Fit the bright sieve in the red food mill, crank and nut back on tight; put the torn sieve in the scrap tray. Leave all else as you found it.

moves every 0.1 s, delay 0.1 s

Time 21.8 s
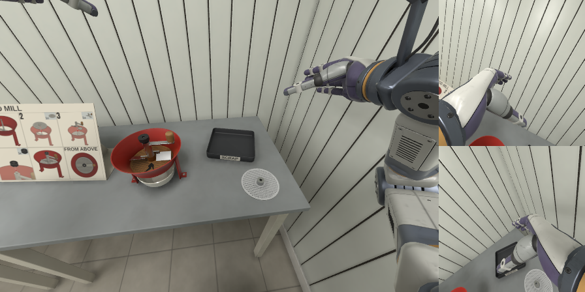C543 R547534341435547560565495576096t515488623i521606624m504606625r487607622l472604602e609581302 L438496340546538580572536441096t515512623i521394624m504394625r487393622l472396602e375546274

hold
R500498500 L500497500
R500491500e500491500 L500491500e500491500
R500482500e500482500 L500482500e500482500
R500474500e500474501 L500475500e500475500
R500472499e499473503 L500472499e502474502
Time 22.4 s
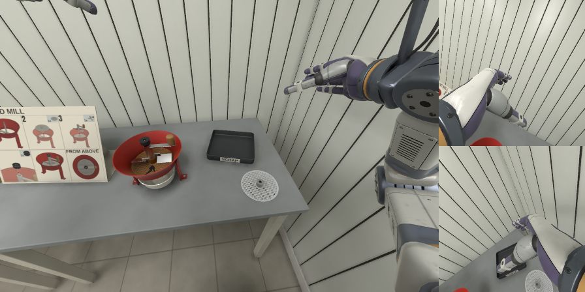C543 R547533341435547560565495576096t515488623i521606624m504606625r487607622l472604602e608581302 L438496340546538580572536441096t515512623i521394624m504394625r487393622l472396602e376547274

R500474500e499474503 L500474500e502476502
R500478500e499478501 L500478500e501479501
R500480501e500480499 L500480500e499479500
R500480500e501480498 L500480500e499478499
R500484500e502483496 L500483500e498481497
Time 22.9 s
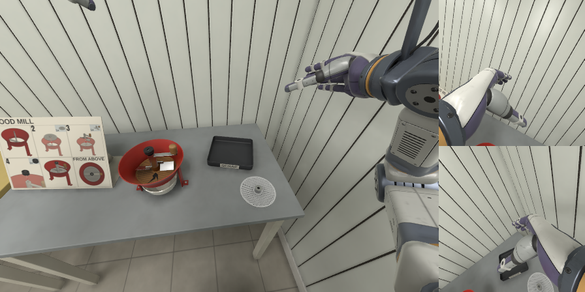C543 R547532341435547559565495576096t515488623i521606624m504606625r487607622l472604602e608580303 L438495340546538580572536441096t515512623i521394624m504394625r487393622l472396602e376546275

R500491499e502491496 Le498489498
L500498500
hold
R500500501
hold
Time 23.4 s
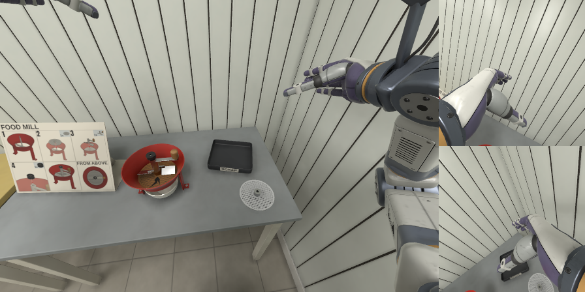C543 R547534341435547560565495576096t515488623i521606624m504606625r487607622l472604602e609581302 L438497340546538580572536441096t515512623i521394624m504394625r487393622l472396602e375546274

hold
B500504500
B500515500
B500531500
B500543500
B500547500
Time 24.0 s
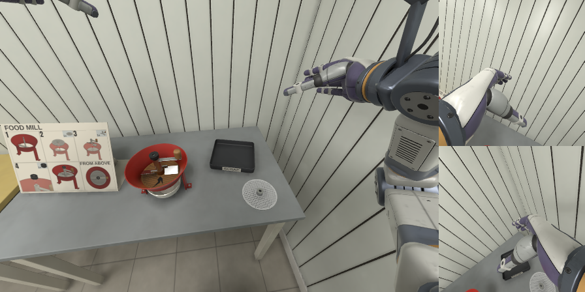C543 R547534341434546559565496576096t515488623i521606624m504606625r487607622l472604602e607581302 L438496340546538580572537441096t515512623i521394624m504394625r487393622l472396602e373546274

B500541500
B500525500
hold
hold
hold
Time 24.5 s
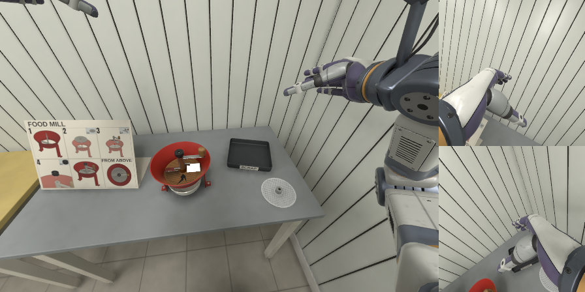C543 R547534341435547560565495575096t515488623i521606624m504606625r487607622l472604602e610581302 L438497340547538580572536441096t515512623i521394624m504394625r487393622l472396602e377546274

hold
hold
hold
hold
hold
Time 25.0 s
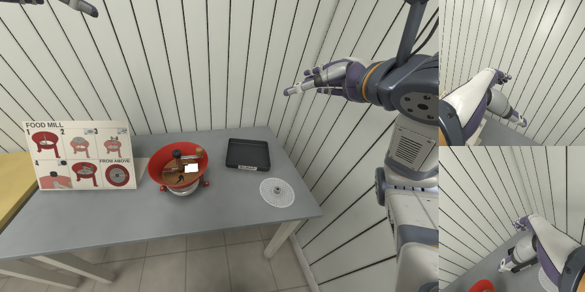C543 R547534341435547560565495576096t515488623i521606624m504606625r487607622l472604602e609581302 L438497340546538580572536441096t515512623i521394624m504394625r487393622l472396602e376546274

hold
hold
hold
hold
Ri501500500r500494501l500499500
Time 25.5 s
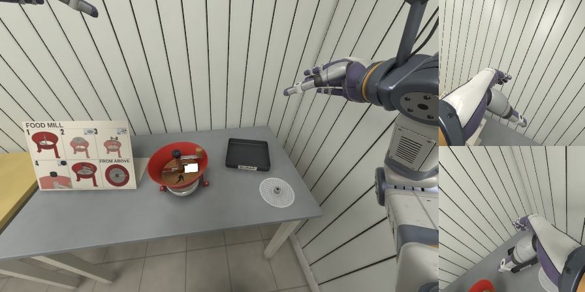C543 R547534341435547560565495576096t515488623i521606624m504606625r487607622l472604602e609581302 L438497340546538580572536441096t515512623i521394624m504394625r487393622l472396602e376546274

Ri502500500m501500500r500467498l502482507
Rm502500500r502438474l505451500
Ri502500500m502500500r502445453l507438474
Rr503470452l505457455
Rl503484459
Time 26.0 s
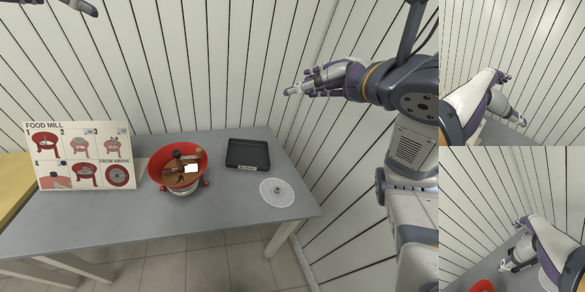C543 R547534341435547560565495576096t515488623i523605624m506606625r489546597l476554602e609581302 L438497340546538580572536441096t515512623i521394624m504394625r487393622l472396602e375546274

Rl500499480
hold
Rr500500498l501500498
Rl501501499 Li501500500r500507501l500501501
Rr500500498 Li502500500m501500500r500533498l502518507
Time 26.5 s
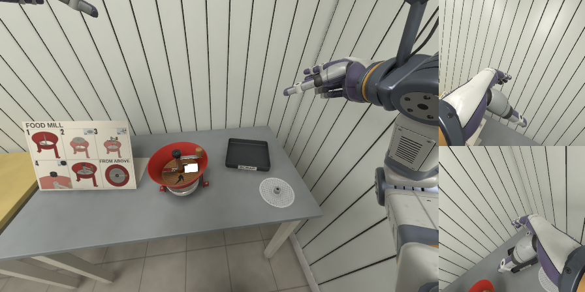C543 R547534341435547560565495576096t515488623i524605624m506606625r490540569l479538560e609581302 L438497340546538580572536441096t515512623i521394624m504394625r487393622l472396602e375546274

Rr500500498 Lm502500500r502561474l505549500
Li502500500r502555453l507562474
Lr504530452l505543454
Lr502507473
Ll501500480
